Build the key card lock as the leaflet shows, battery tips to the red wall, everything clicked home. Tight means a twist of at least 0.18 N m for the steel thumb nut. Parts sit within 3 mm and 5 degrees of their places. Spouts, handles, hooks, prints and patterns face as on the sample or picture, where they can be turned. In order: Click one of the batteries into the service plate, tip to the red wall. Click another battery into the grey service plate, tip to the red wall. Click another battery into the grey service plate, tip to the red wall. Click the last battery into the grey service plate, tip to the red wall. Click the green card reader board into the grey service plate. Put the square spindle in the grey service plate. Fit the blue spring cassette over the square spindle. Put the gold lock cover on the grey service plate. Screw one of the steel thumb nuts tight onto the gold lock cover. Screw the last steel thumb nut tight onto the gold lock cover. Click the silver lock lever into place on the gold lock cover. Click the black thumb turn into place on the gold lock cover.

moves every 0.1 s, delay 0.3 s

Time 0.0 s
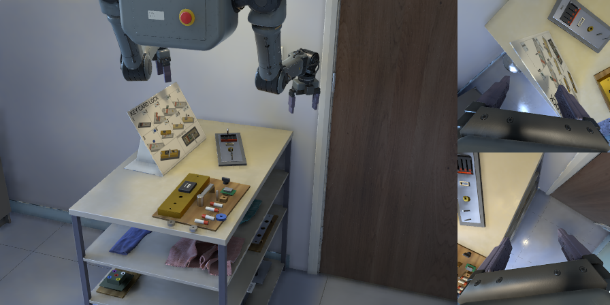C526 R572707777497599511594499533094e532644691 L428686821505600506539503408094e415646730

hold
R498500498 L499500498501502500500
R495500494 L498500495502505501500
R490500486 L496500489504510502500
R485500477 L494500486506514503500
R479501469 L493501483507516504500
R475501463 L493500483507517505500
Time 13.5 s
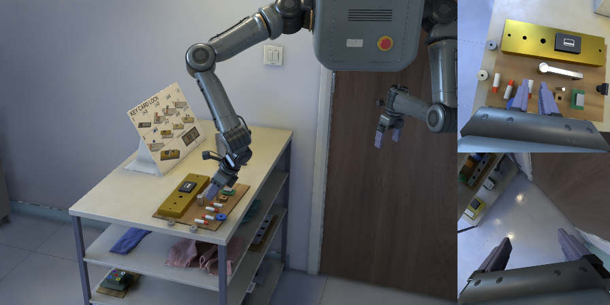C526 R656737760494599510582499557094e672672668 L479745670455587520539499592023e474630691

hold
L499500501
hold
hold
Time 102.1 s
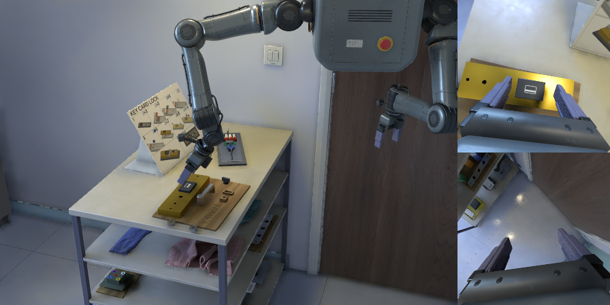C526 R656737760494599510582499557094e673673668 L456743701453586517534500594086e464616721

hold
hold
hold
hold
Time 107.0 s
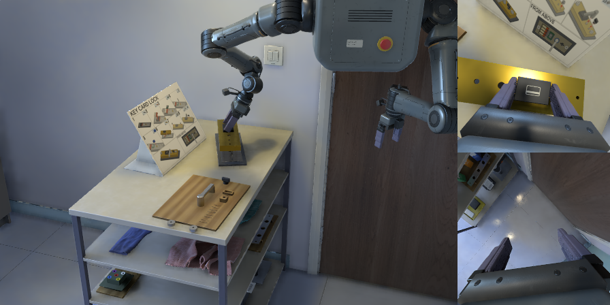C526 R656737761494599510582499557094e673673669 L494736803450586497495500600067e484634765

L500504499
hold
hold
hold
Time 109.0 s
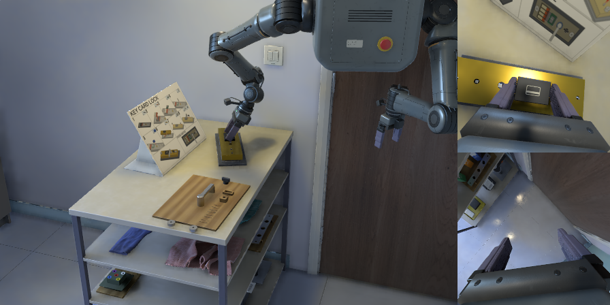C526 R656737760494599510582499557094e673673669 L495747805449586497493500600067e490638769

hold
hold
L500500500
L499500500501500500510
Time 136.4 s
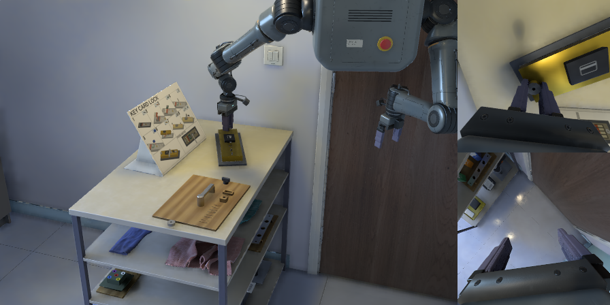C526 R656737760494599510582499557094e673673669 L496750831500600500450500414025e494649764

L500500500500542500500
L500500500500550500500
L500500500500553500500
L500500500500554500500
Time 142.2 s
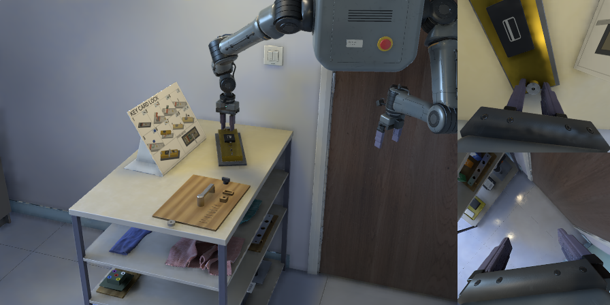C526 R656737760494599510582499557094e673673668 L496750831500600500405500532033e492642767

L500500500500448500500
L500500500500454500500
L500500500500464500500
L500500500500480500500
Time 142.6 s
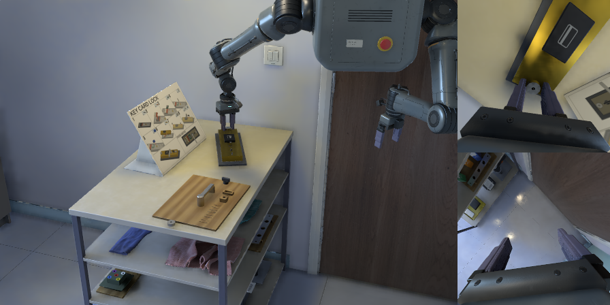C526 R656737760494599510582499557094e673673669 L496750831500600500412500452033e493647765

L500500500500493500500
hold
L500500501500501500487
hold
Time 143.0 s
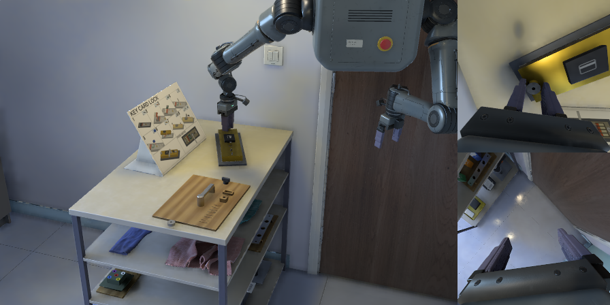C526 R656737760494599510582499557094e673673669 L496750830500600500449500414033e495649764

L500500500
hold
hold
hold
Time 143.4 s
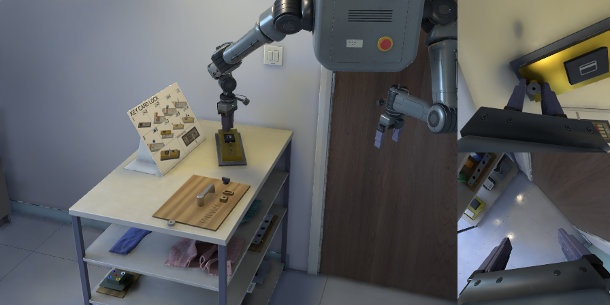C526 R656737760494599510582499557094e673673668 L496750831500600500449500414027e495649764

L500500500501513500494e496495501
L500500500501527500500
L500500500500537500500
L500500500500543500500
L500500500500546500500
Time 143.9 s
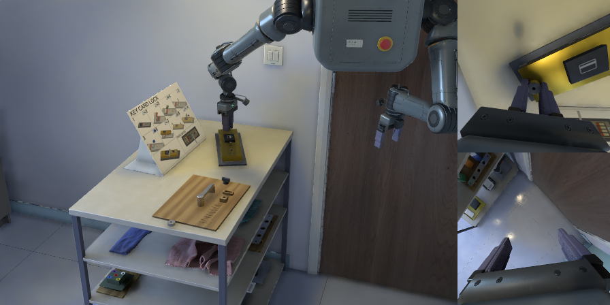C526 R656737760494599510582499557094e673673669 L496750831500600500443500418025e494648764

L500500499500547500500
L500500499500547500500
L500500499500547500500
L500500499500547499500
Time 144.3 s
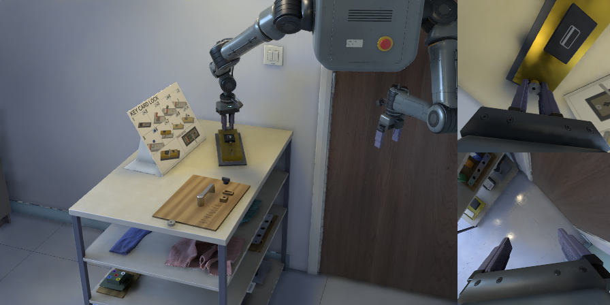C526 R656737760494599510582499557094e673673668 L496750831500600500405500467024e493645766

L500500499500547499500
L499500499500546500500
L499500499499546500500
L499501499499547500500
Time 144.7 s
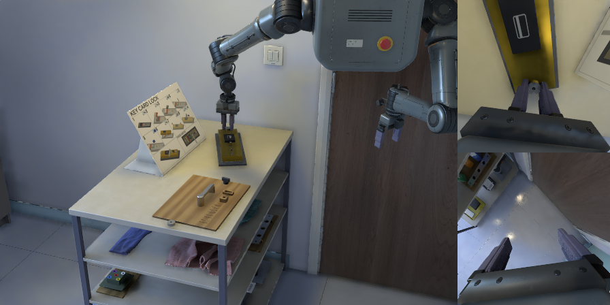C526 R656737761494599510582499557094e673673668 L496750831500600500408500538024e492642767

L499501499500547500500e499491507
L499501499500547500500
L499501499500546500500
L499501500500546500500
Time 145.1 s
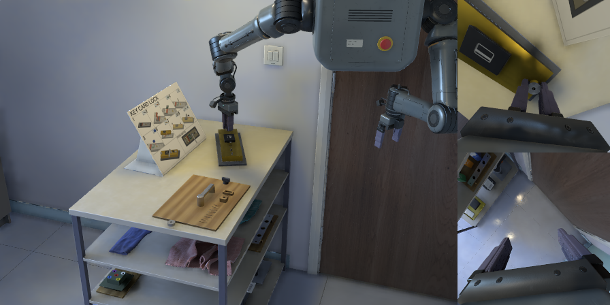C526 R656737760494599510582499557094e673673668 L496750831500600500455500589024e492640769

L499501500500547500500
L499501500500547500500
L499501500500547500500
L499501500500547500500
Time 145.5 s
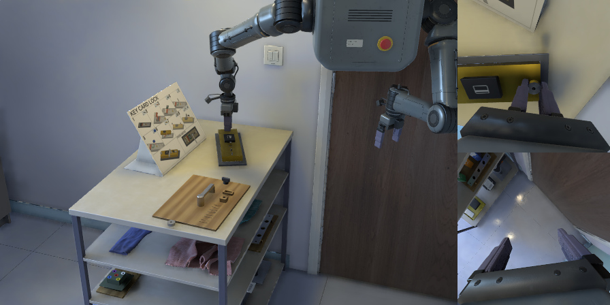C526 R656737760494599510582499557094e673673668 L496750831500600500525500597024e491636772

L499501500500546500500
L499501500500546500500
L499501500500547500500
L499501500500547500500
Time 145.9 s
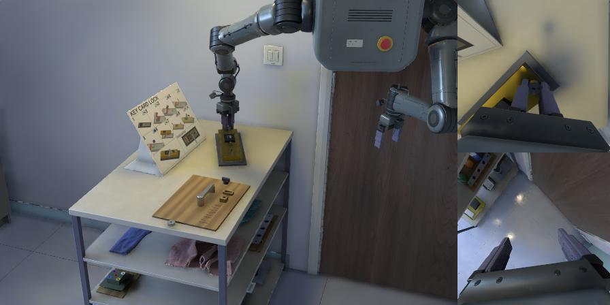C526 R656737760494599510582499557094e673673668 L496750830500600499583500556024e491633774

L499501500500547500500e503491509
L500501500500547500500
L500501500500547500500
L500501500500547500500
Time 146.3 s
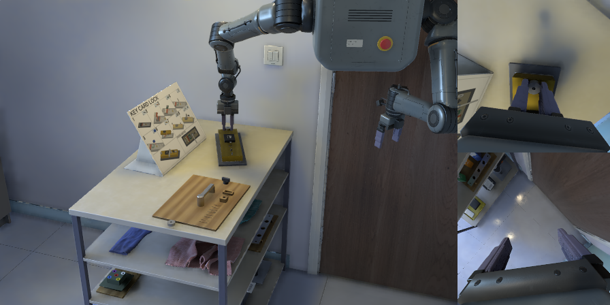C526 R656737760494599510582499557094e673673668 L496750830500600500599500488024e491630776

L500501500500545500500
L500501500500540500500
L500501500500532500500
L500501500500518500500
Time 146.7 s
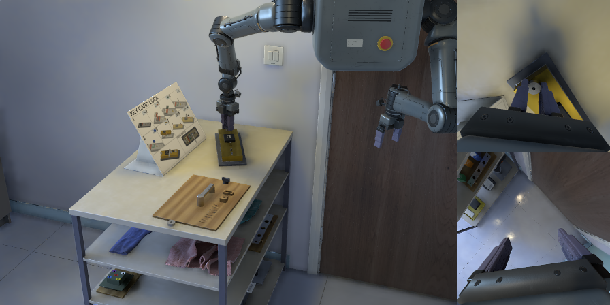C526 R656737761494599510582499557094e673672668 L496750831500600500567500426024e492626779

hold
hold
L500501500500505500500
L500501500500510500500
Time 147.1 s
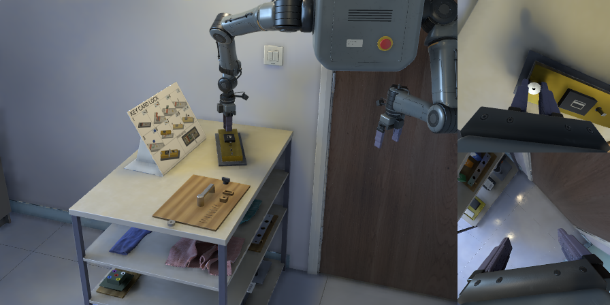C526 R656737761494599510582499557094e673672668 L496750831500600500526500403024e493624781

L500501500500512500500
L500501500500511500500
L500501500500507500500
hold
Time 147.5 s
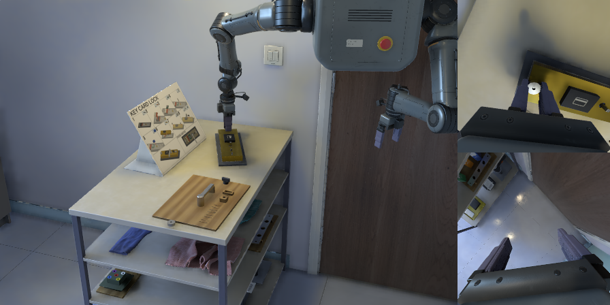C526 R656737760494599510582499557094e673672668 L496750831500600500517500402024e494623781

hold
L500501500500499500510
L500501500500499500508
hold
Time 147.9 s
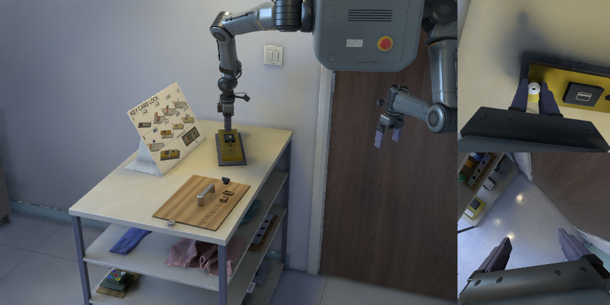C526 R656737760494599510582499557094e673672668 L496750831500600500506500400024e494623782

hold
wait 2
L501499501500497500500
L500500500500485500500
L500500500500470500500
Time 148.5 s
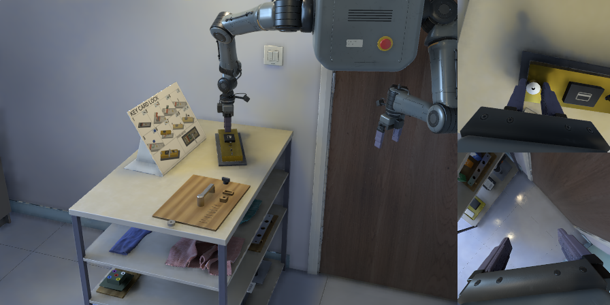C526 R656737760494599510582499557094e673672668 L496750830500600500506500400032e494623782

L500500500500458500500
L500500500500450500500
L500500500500447500500
L500500500500446500500
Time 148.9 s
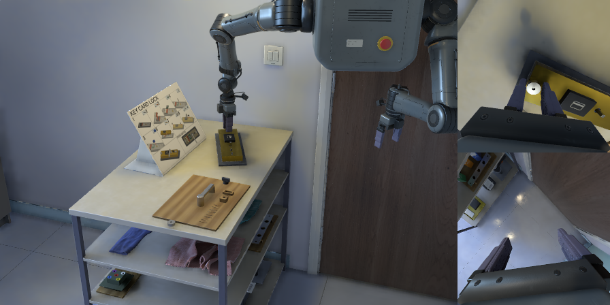C526 R656737760494599510582499557094e673672668 L496750831500600500538500407032e493624781

L500500500500446500500
L500500500501446500500
L500500500501446500500
L500500500500447500500
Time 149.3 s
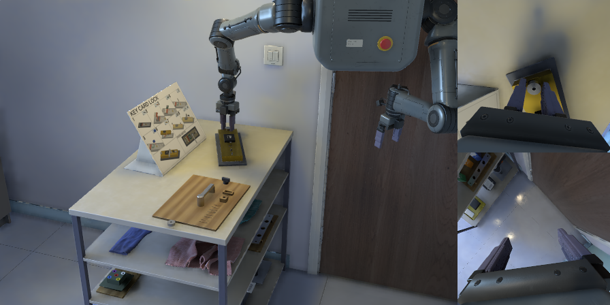C526 R656737760494599510582499557094e673672668 L496750831500600500593500464032e492628778

L500500501500447500500
L501500501500446500500
L501501499500446500500e499506496
L500501500500447500500
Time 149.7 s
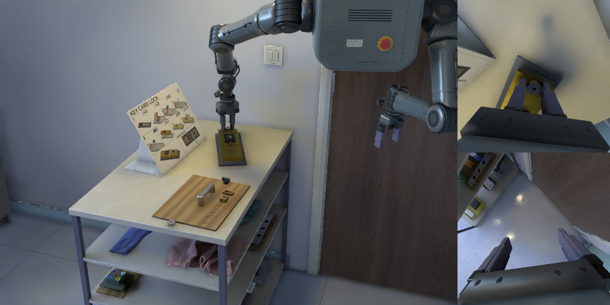C526 R656737760494599510582499557094e673672668 L496750831500600500590500544032e491632774

L500500500500446500500
L500500500500446500500
L500500500500446500500
L500500500500446500500
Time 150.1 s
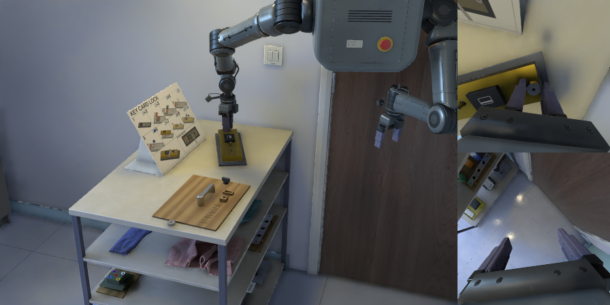C526 R656737760494599510582499557094e673673669 L496750831500600500529500596032e491635772

L500500500500447500500
L500500500501447500500
L500500500500446500500
L500500500500446500500
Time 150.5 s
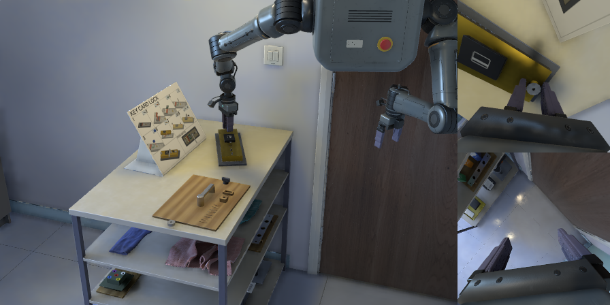C526 R656737760494599510582499557094e673673669 L496750831500600500449500586032e491639770

L500500500500446500500
L500500500500446500500e503505497
L500500500500446500500
L500500500500448500500
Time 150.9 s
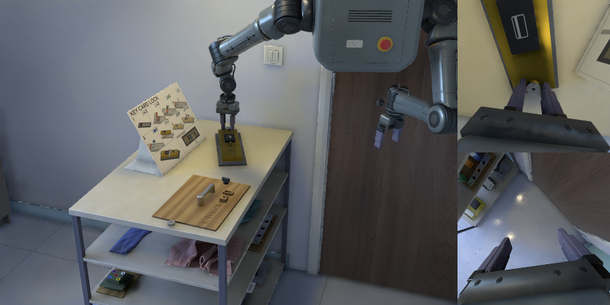C526 R656737760494599510582499557094e673673669 L496750831500600500402500521032e492643767

L500501500500455500500
L500500500500464500500
L500500500500479500500
hold
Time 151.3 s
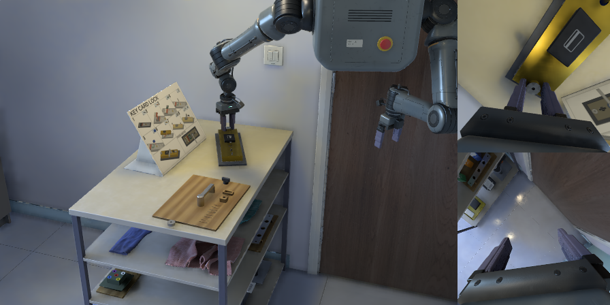C526 R656737760494599510582499557094e673673669 L496750831500600500417500444032e494646766

hold
L500499500500500500488
hold
L500500500
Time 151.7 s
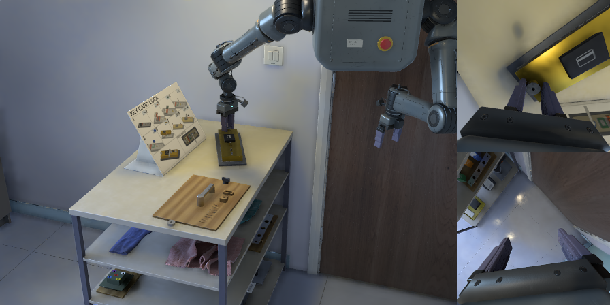C526 R656737760494599510582499557094e673673669 L496750830500600499434499425032e495648765

hold
hold
hold
hold
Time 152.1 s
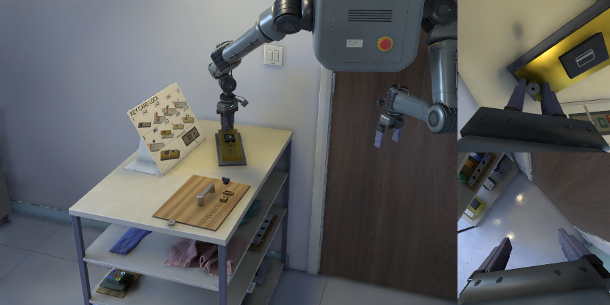C526 R656737760494599510582499557094e673673669 L496750830500600499434499424030e494648765

L500500500500500500494
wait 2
L500500500500513500500
L500500500500527500500
L500500500500536500500
L500500500500542499500
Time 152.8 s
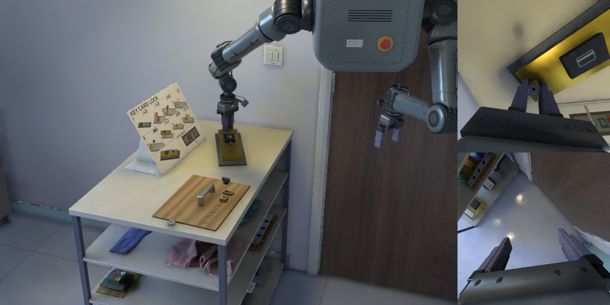C526 R656737760494599510582499557094e673673669 L496750831500600500432499426024e495648765

L500500500500544499500
L500500500500545500500
L500500500500545500500
L500500500500543500500
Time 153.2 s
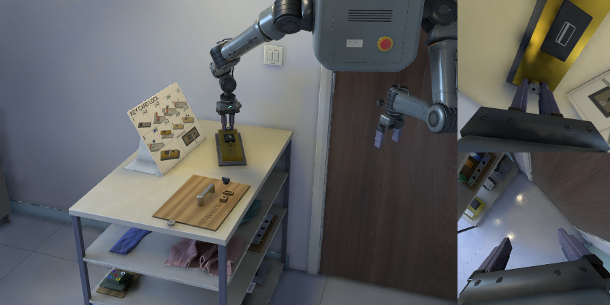C526 R656737760494599510582499557094e673673668 L496750831500600500401500483024e493645766

L499500500500532500500
L499500500499521500500
L499500500499516500500
L499500500500515500500e499495503
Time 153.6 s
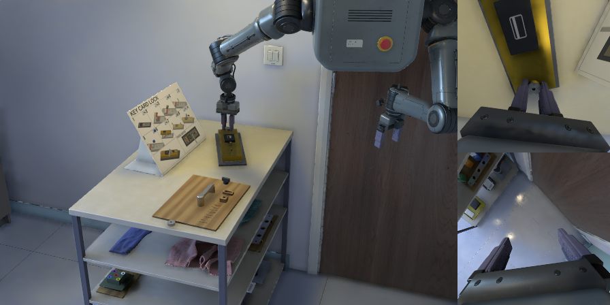C526 R656737760494599510582499557094e673673668 L496750831500600500408500539024e492643767

L499500500500514500500
L499500500500516500500
L499500500500527499500
L499500500499539499500
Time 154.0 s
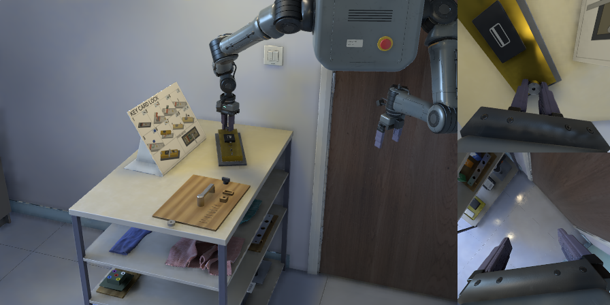C526 R656737760494599510582499557094e673673668 L496750831500600500421500561024e492641769

L499500500499544500500
L499500500500543500500
L499500500500533500500
L499500500500521500500
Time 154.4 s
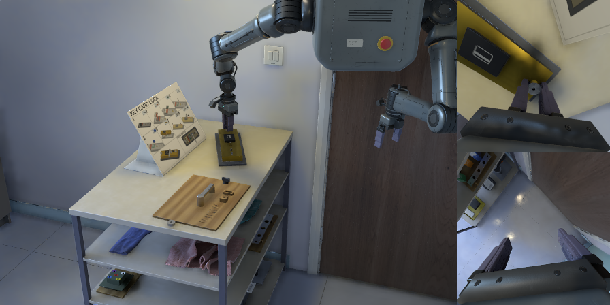C526 R656737760494599510582499557094e673672668 L496750831500600500457500590025e492640770

L499500500500516500500
L499500500500515500500
L499500500500515500500
L499500500500515500500
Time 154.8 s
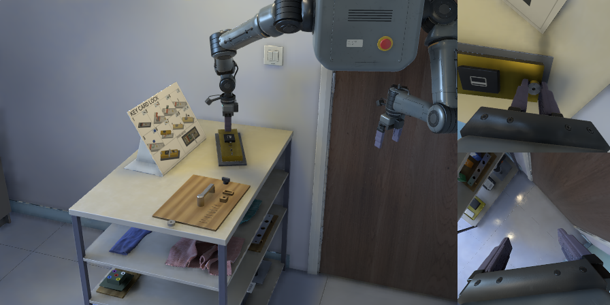C526 R656737760494599510582499557094e673672668 L496750831500600500501500600024e492638771

L499500500500515501500
L499500500500515501500
L499500500499516500500
L500500500500497500500
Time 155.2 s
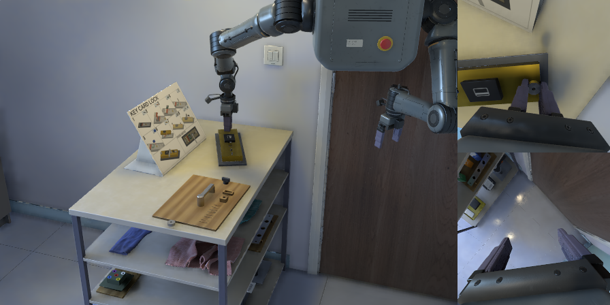C526 R656737760494599510582499557094e673672668 L496750831500600500523500597024e491637772

hold
hold
hold
hold
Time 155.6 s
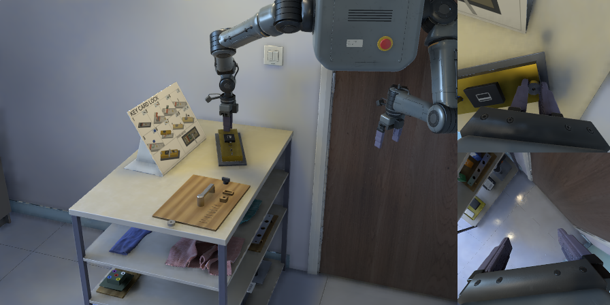C526 R656737760494599510582499557094e673673668 L496750831500600500529500596025e492636772

L500500500500504500500
L500500500500510500500
L500500500500513500500
L500500500500513500500
L500500500500509500500
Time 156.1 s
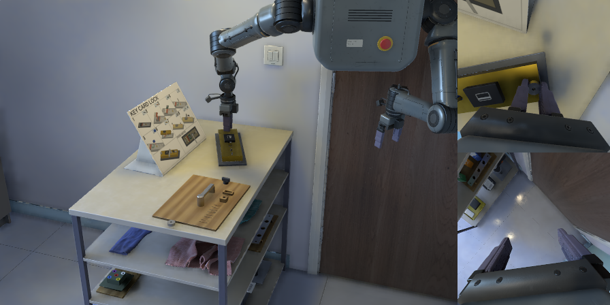C526 R656737760494599510582499557094e673672668 L496750831500600500532500595025e491636772

hold
hold
L500500500500502500510
L500500500500502500509
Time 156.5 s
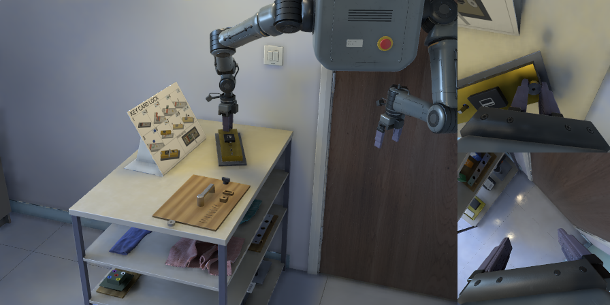C526 R656737760494599510582499557094e673672668 L496750831500600500544500590025e491636772

hold
hold
hold
hold
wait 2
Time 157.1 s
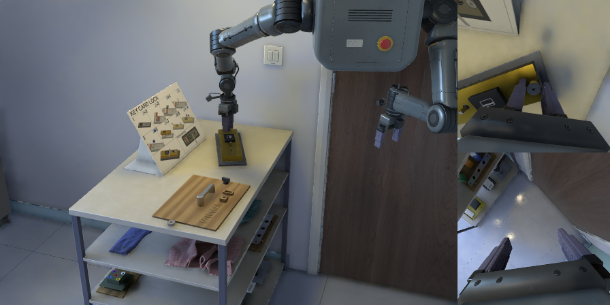C526 R656737760494599510582499557094e673672668 L496750831500600500546500589034e491636772

L500494500
L500488498500499500500
L496483489500497500500
L493482477500494500512
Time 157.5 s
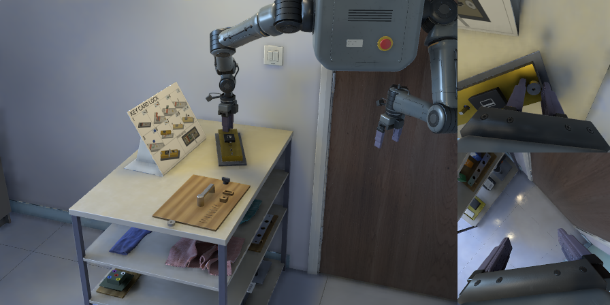C526 R656737760494599510582499557094e673672668 L496750831500600500546500589034e491636772

L490486463500490500500
L488492453500488500500
L487496449500487500500
L487498449500487499500
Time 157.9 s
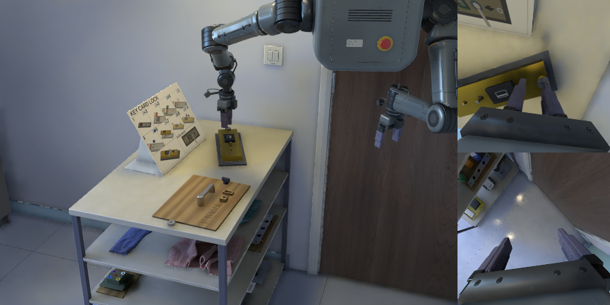C526 R656737761494599510582499557094e673672668 L494743824500600500540500592034e484631767

L487500450500487499500
L486501449499486500500
L486500449499486500500
L487500449500487499500
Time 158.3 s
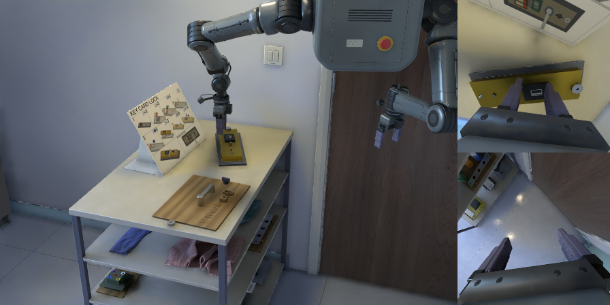C526 R656737760494599510582499557094e672673668 L488741801500600500521500598046e472623750

L487500449500487499500
L487500449500487500500
L487500450500487500500
L486500450500487500500
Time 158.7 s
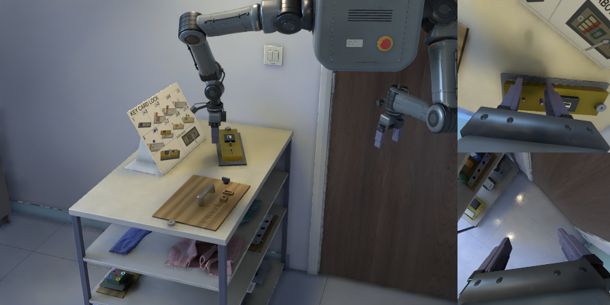C526 R656737760494599510582499557094e672672668 L481741776500600500497500600046e464611735

L486500450500487500500
L487500449500487500500
L487500449500487500500
L487500450500487500500
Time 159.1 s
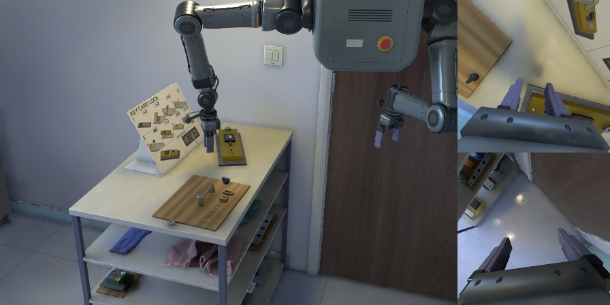C526 R656737760494599510582499557094e672672668 L476741756500600500480500598046e463603729

L486500450500487500500
L486500449500487500500e499496491
Re500500500 L486500449500487500500e500499493
L487500450501487500500
